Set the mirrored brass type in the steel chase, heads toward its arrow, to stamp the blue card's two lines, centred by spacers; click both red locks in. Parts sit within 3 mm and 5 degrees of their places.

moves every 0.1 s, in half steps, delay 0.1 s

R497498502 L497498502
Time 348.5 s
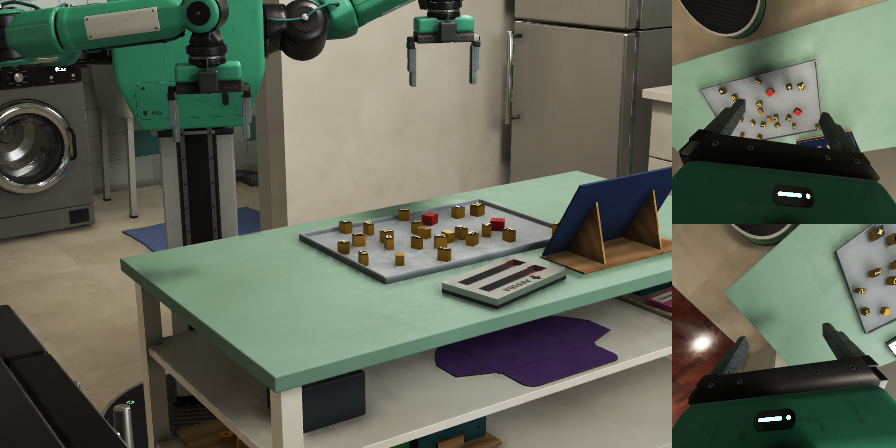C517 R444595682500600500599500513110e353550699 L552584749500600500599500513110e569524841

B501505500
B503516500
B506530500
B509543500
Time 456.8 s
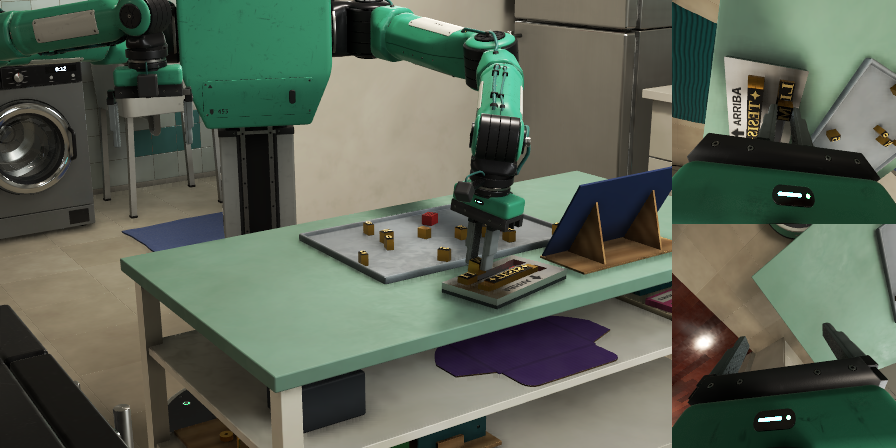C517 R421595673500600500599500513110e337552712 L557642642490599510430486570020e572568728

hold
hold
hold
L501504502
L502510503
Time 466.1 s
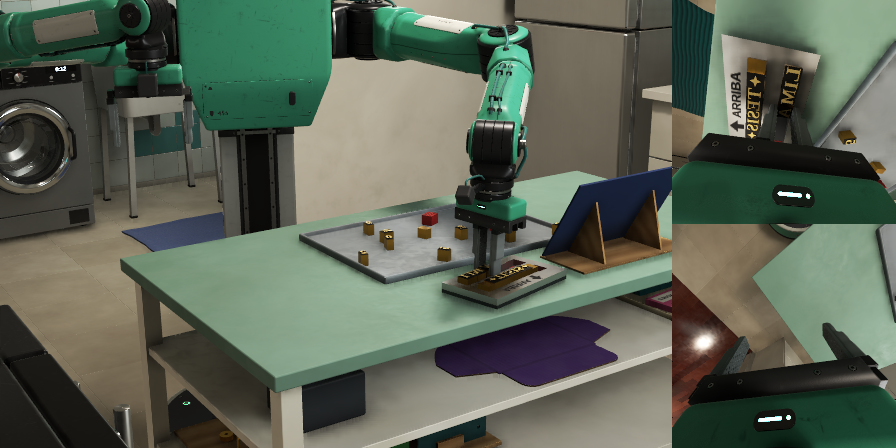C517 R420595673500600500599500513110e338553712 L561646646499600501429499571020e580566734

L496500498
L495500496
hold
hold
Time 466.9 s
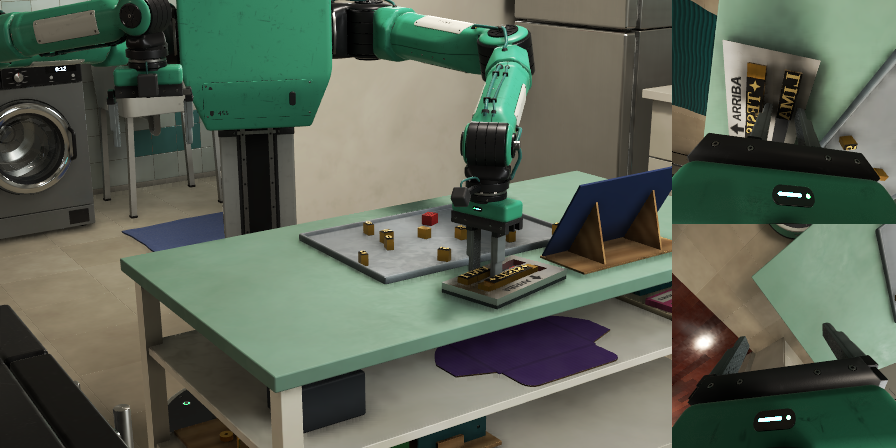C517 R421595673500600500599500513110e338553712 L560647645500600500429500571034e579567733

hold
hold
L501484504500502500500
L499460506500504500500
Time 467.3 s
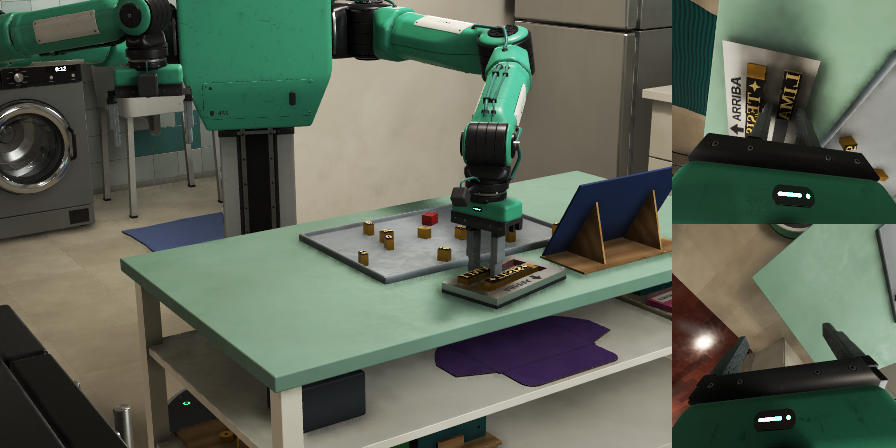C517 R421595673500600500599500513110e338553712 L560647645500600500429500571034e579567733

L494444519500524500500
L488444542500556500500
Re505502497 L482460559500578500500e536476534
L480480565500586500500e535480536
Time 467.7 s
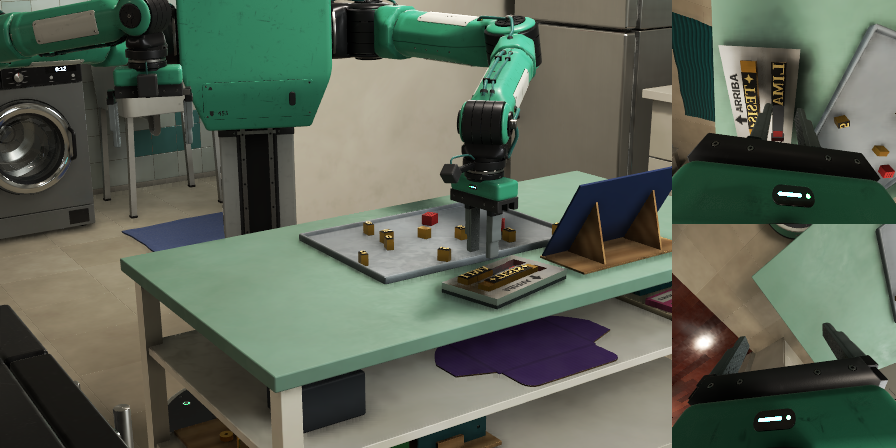C517 R420595673500600500599500513110e338553712 L559637649500600500446500584034e584562738

L478492566500590500500
L481500567503592500500
L479502568503592500500
L478500566500592500500e525496532
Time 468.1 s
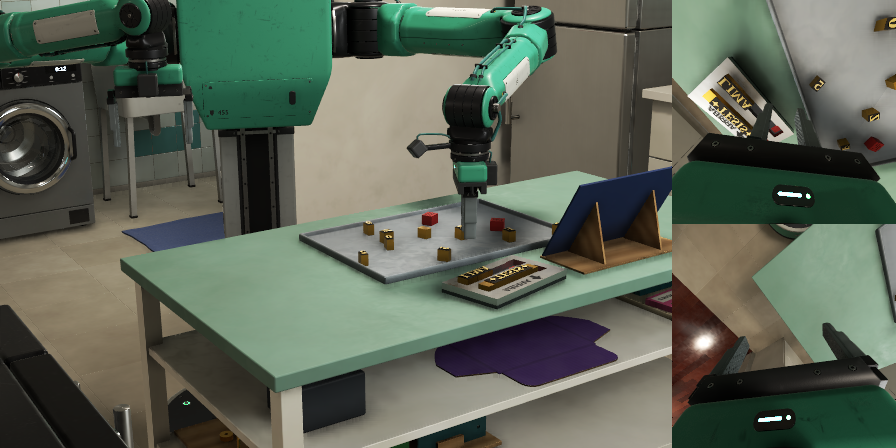C517 R420595673500600500599500513110e338553712 L554635663500600500511500599034e593559746

L478500566500590500500e521496527
L479500568502590499500e521500530
L479500568502590499500e519502528
L478502566503592500500e517500527
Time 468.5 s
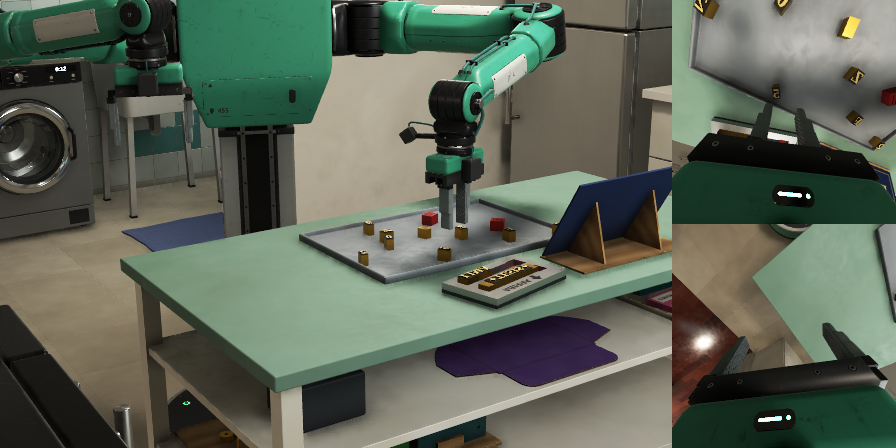C517 R421595673500600500599500513110e338553712 L550635678501600499572500569034e599558755

L479498564501592502500e517496527
L481500567501590502500e519506531
L480498565500588500500e514498527
L478504566502588499500
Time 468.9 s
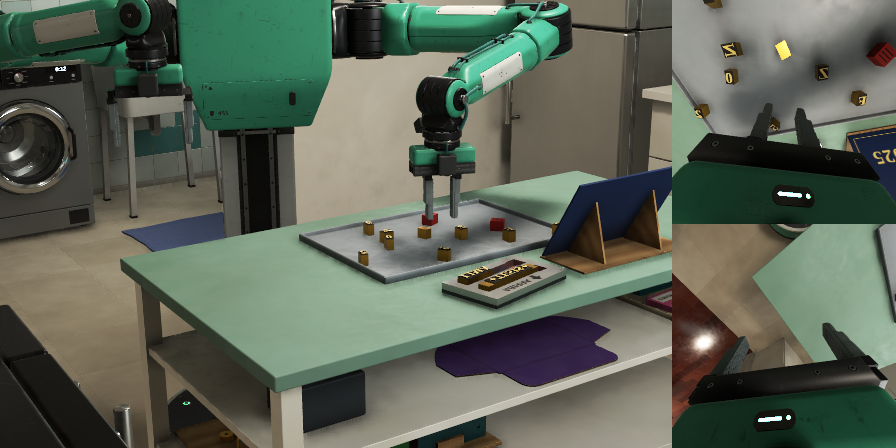C517 R421595673500600500599500513110e338553712 L546635690500600499599500514034e604558762

L481502560502582499500
L484500550500572500500
L486506544500558500500
L490510531502542499500e502500503
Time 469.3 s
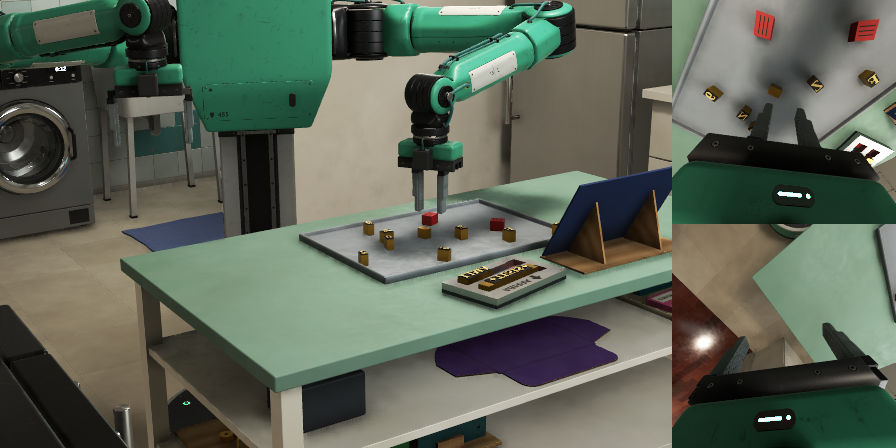C517 R421595673500600500599500513110e338554712 L541636705500600499585500447034e607559768

L494510519502524499500e502498499
L496506508500510500500
hold
hold
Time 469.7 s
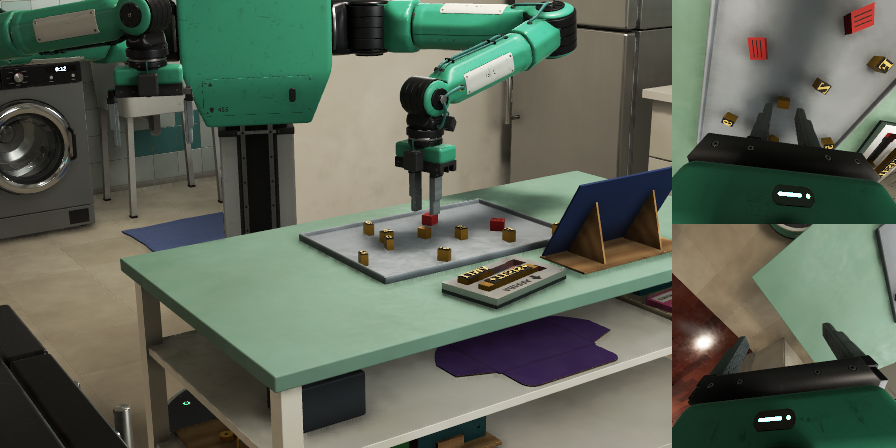C517 R421595673500600500599500513110e338552712 L540638709500600500572500430034e607559769

hold
L500510503
L500524503
L498532501
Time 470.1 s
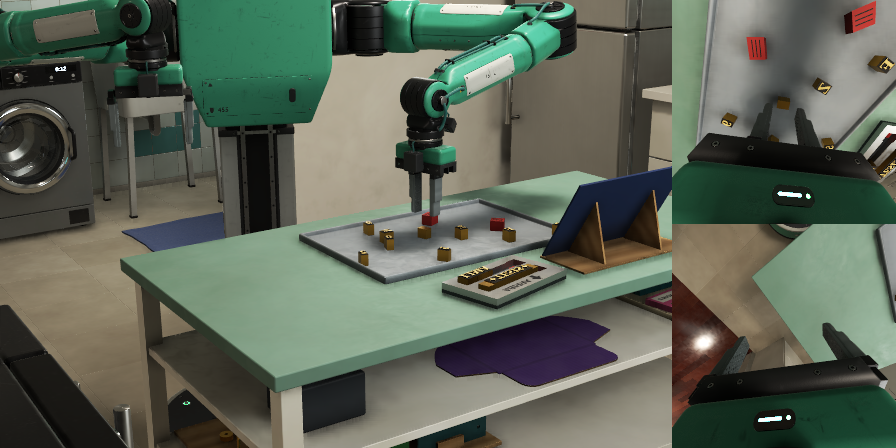C517 R421595673500600500599500513110e338553712 L540639709500600500571500430034e607560769

L498530501
L500524503
L500514503500500500500
L500506503
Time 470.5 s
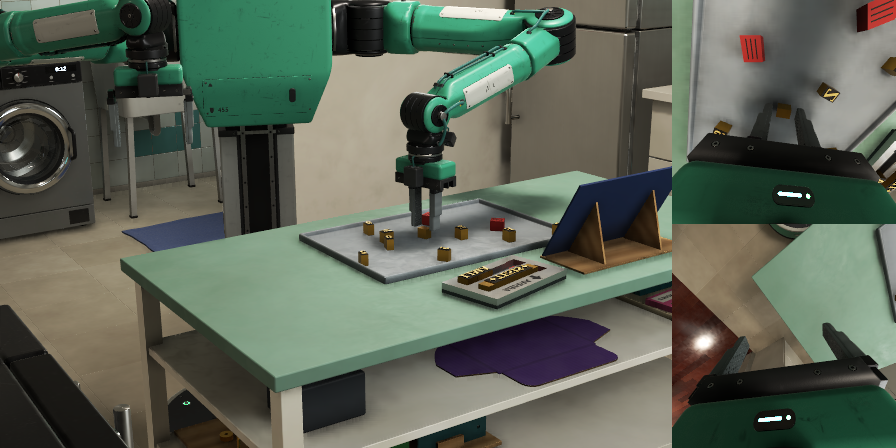C517 R421595673500600500599500513110e338553712 L540646709500600500571500430034e607562768

hold
hold
L498498501500500500466
hold
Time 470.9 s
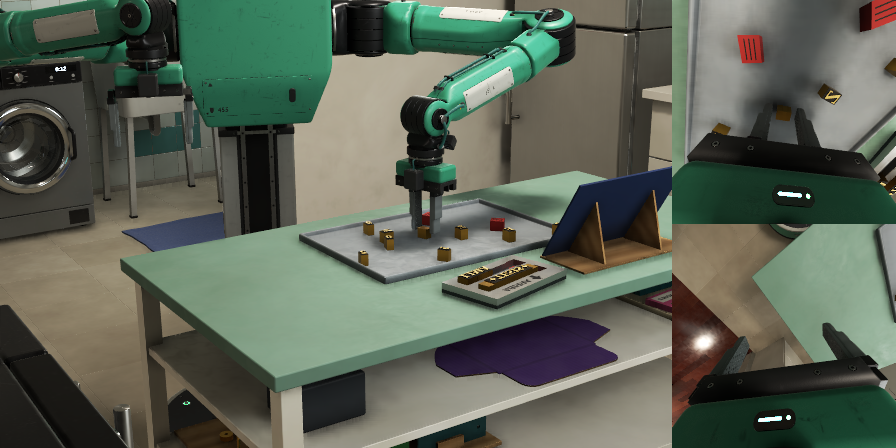C517 R421595673500600500599500513110e338553712 L540647710500600500571500430033e606563768

hold
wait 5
L498494501
L500472500
L505450489
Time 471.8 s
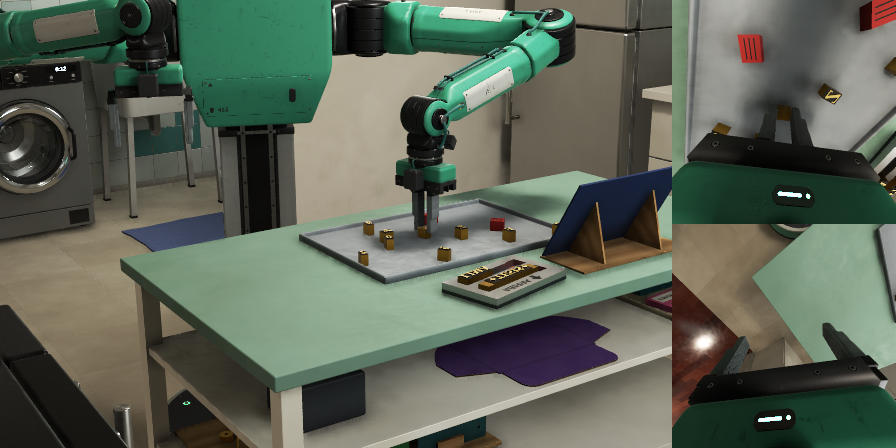C517 R421595673500600500599500513110e338553712 L540647709500600500571500430020e606563768

L518446453498500497500
L534454416495500496500
L542472393495502496500e476486456
L547486382494500495500e469492446
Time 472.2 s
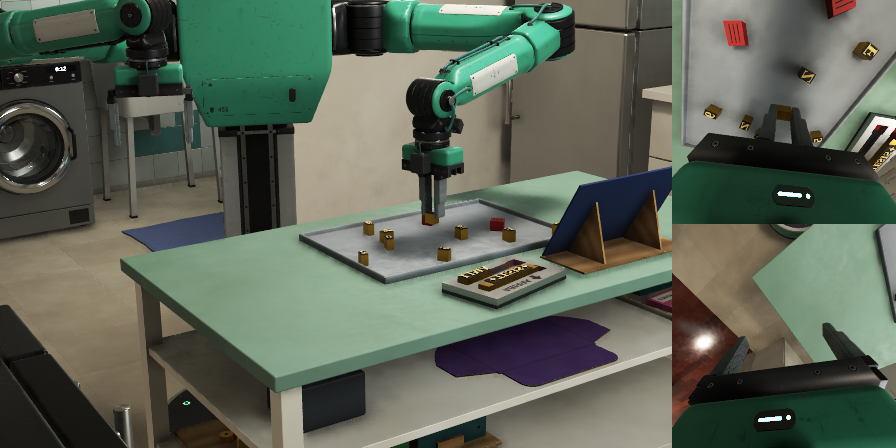C517 R421595673500600500599500513110e338553712 L544637699502600499571498430020e605559765

L547494382493500493500e465500439
L547498382493502493500e459504438
L546500388493500493500e457506438
L543504394493500493500e454508442
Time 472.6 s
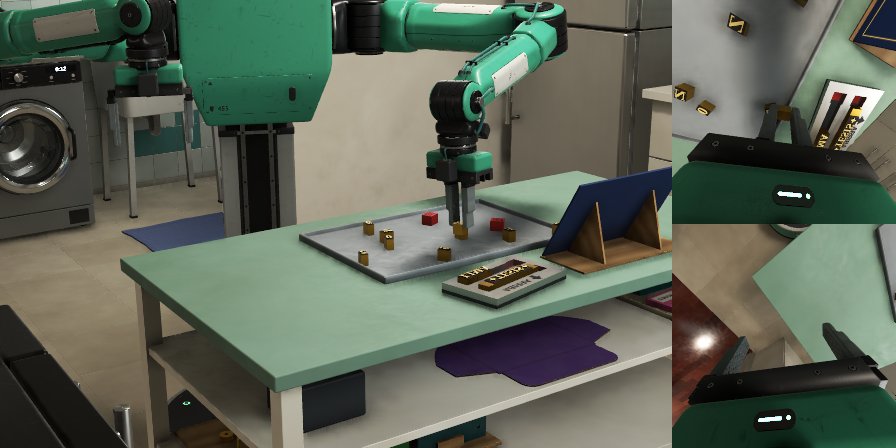C517 R421594673500600500599500513110e338552712 L554635673505600495571493429020e598558753

L536508409494500495500
L529516429495500496500
L518524456
L508528480496502498500
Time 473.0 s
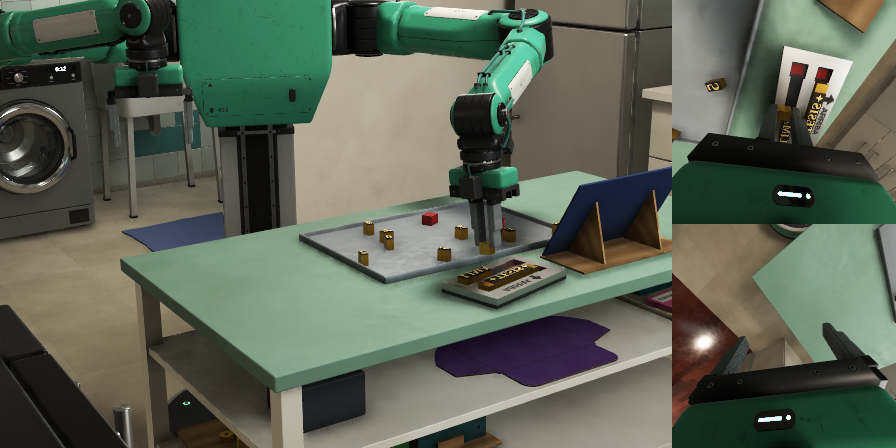C517 R421595673500600500599500513110e338553712 L563638652509599492570488430020e589561742

L501518494
L500506503
hold
hold
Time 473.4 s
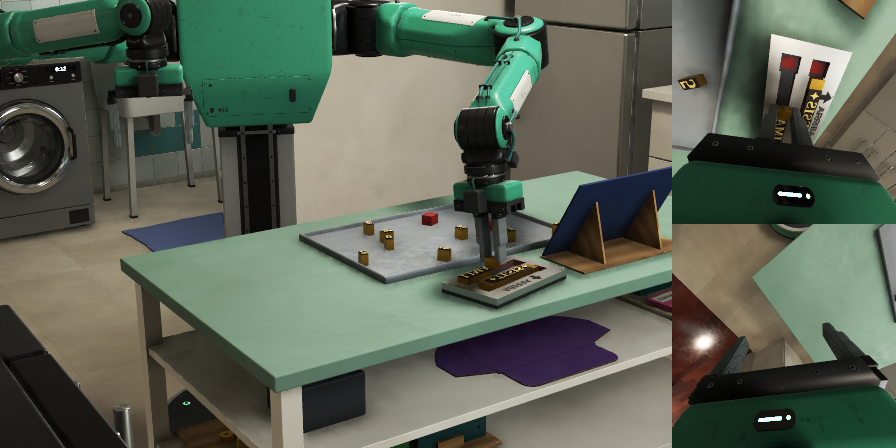C517 R421595673500600500599500513110e338553712 L564642649510599490570486430020e587563741

L498502501
L497506502
L498506504
L500504503
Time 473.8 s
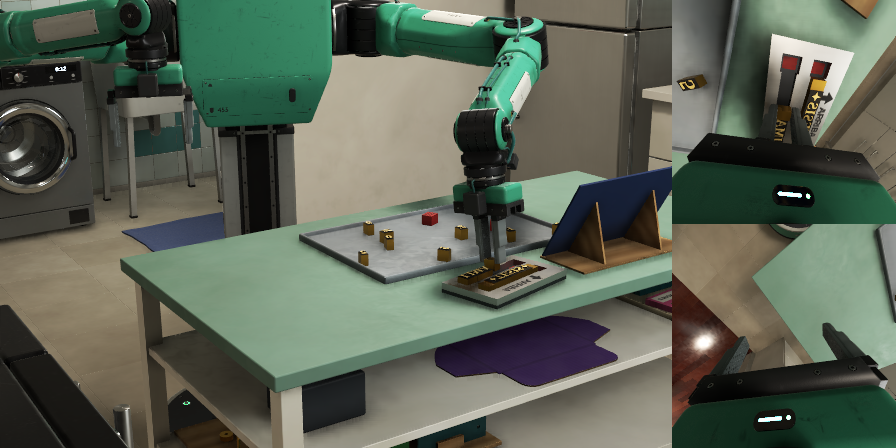C517 R421595673500600500599500513110e337553712 L564643649510599490570486429020e587564740

L498502504
hold
L500502503506498505500
L500506503511500512500
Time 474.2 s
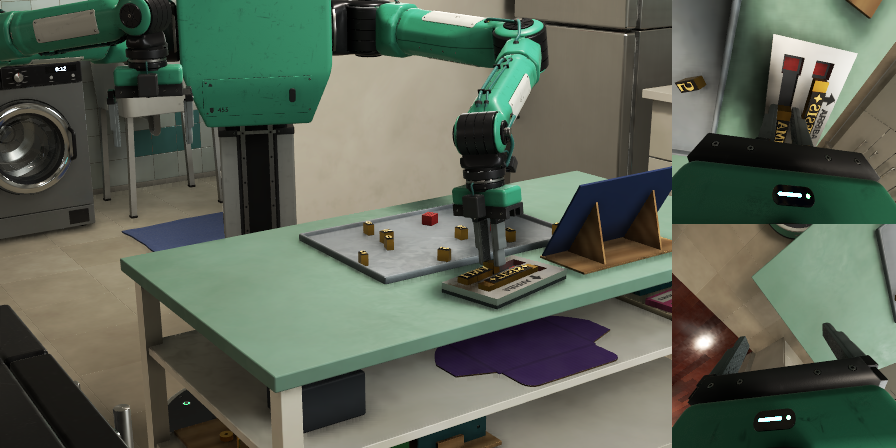C517 R421595673500600500599500513110e338553712 L563644650510599490570486430020e587564741

L498508501512500514500
L497508500511500512500
L496504498507500507500
L496500498
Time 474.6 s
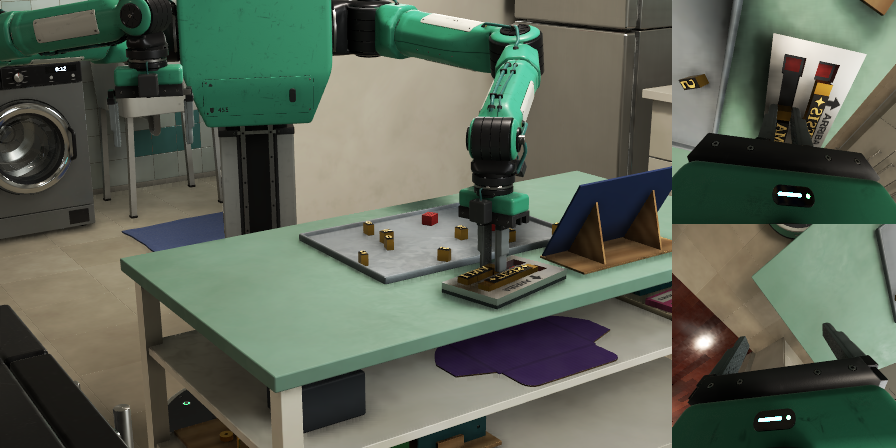C517 R421595673500600500599500513110e338553712 L564646649502600498571497429020e584567738

L493498497
L494498499
hold
hold
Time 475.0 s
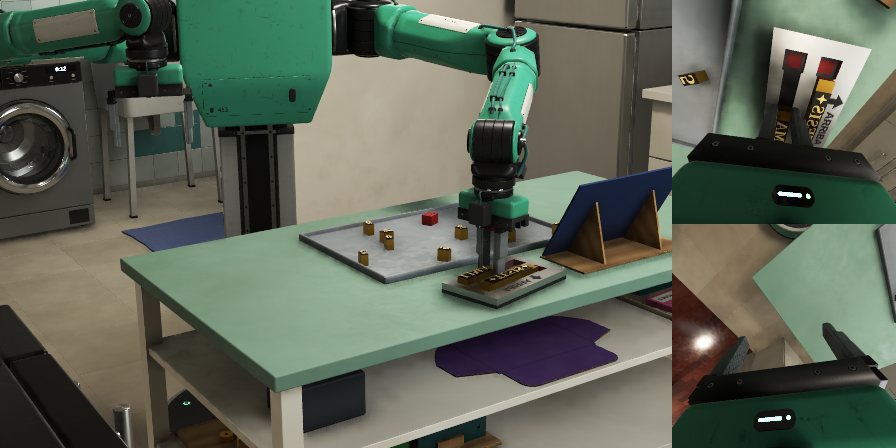C517 R421595673500600500599500513110e338553712 L563647648500600500571500429020e583568737

L498498501500500500514
hold
hold
hold
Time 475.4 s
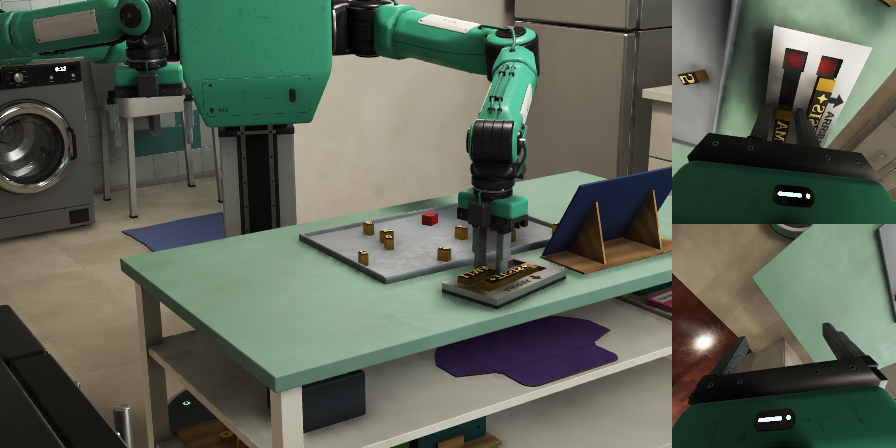C517 R421595673500600500599500513110e338553712 L563647648500600500570500429034e583568737

hold
hold
L500484503
L497462502500498500500e498480497
L484446509500480500500e500470497
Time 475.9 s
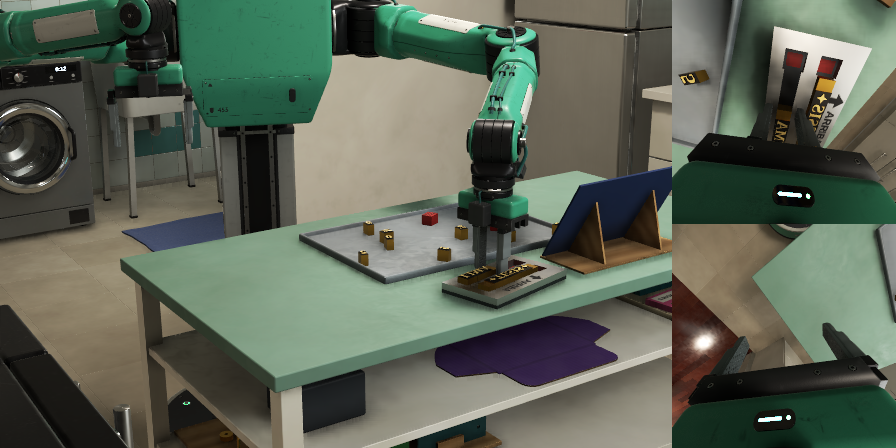C517 R421595673500600500599500513110e337553712 L563646648500600500571500429034e583567737

L462444519500450500500e505472504
L447458525500428500500e502478499
L441478527500418500500
L438492526500412500500
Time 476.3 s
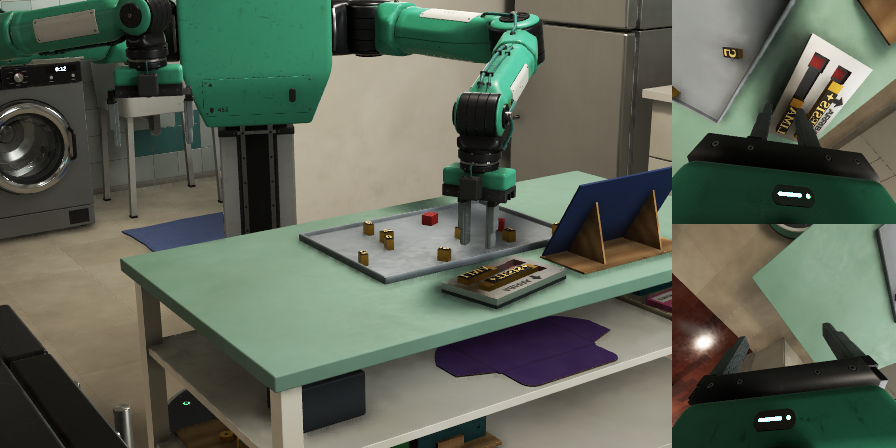C517 R421595673500600500599500513110e338553712 L556635651500600500590500456034e585561738

L436498527500412500500
L437500529500412500500e490496490
L439500528500412500500e488494486
L439500528501414502500e487498485
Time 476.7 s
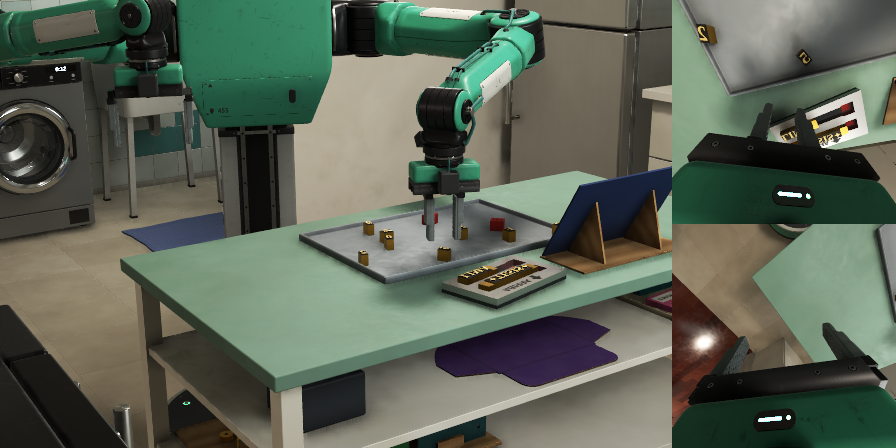C517 R421595673500600500599500513110e338553712 L542635657500600500598500521034e585559738

L436502527501414502500e484502487
L436500527500412500500e480498482
L436498527500412500500e481498484
L439498528500414500500e481502484
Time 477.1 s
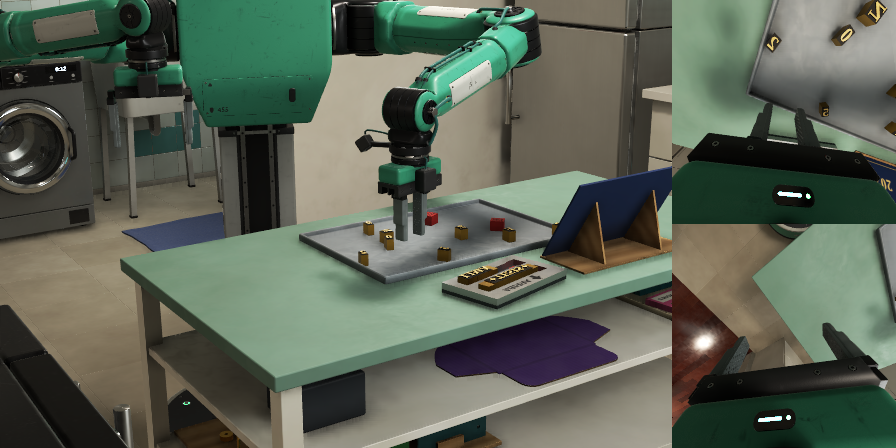C517 R420595673500600500599500513110e338553712 L528635663500600500564500577034e582558736

L441502527500416500500e480504482
Re502496499 L447504525500422500500e479500483
L452504522500432500500e479498483
L461506517500446500500
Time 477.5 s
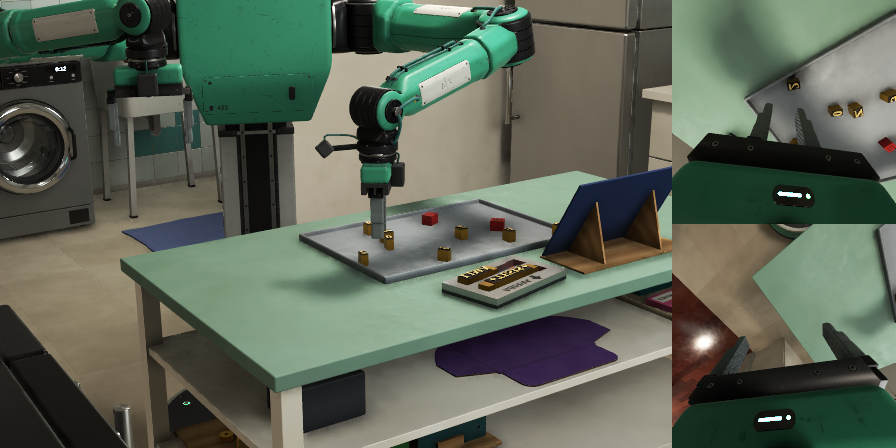C517 R420594673500600500599500513110e337552712 L516636668500600500513500599034e578558733

L473510514498462501500
L485512510498476501500
L495504506500490500500
hold
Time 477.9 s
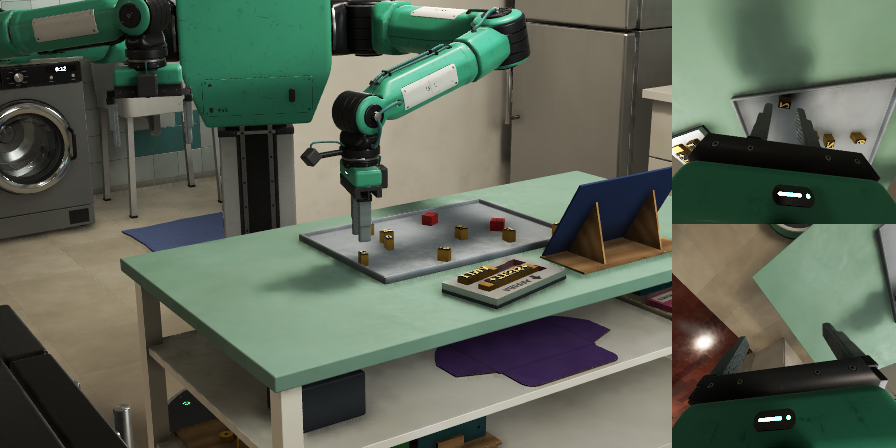C517 R420595673500600500599500513110e337552712 L509638671500600500475500597034e576559731

hold
hold
L500512500
L500526500
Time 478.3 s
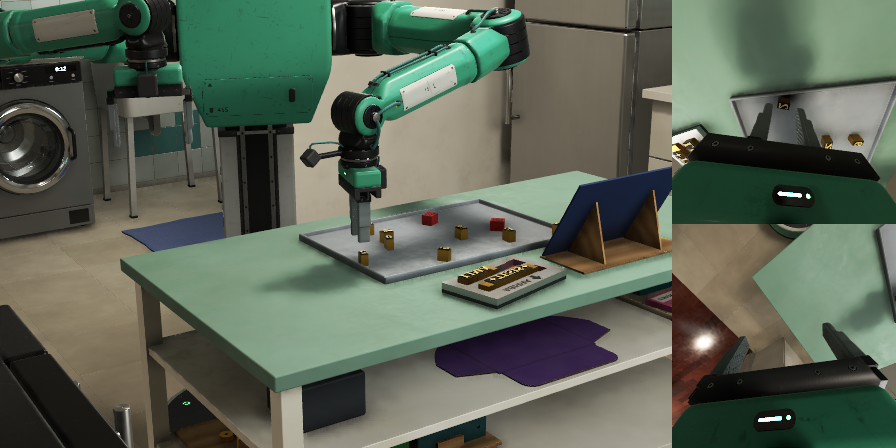C517 R420595673500600500599500513110e337552712 L508638671500600500474500597034e576559731

L500532503500502500500
L500532503
L501524502
L501514502
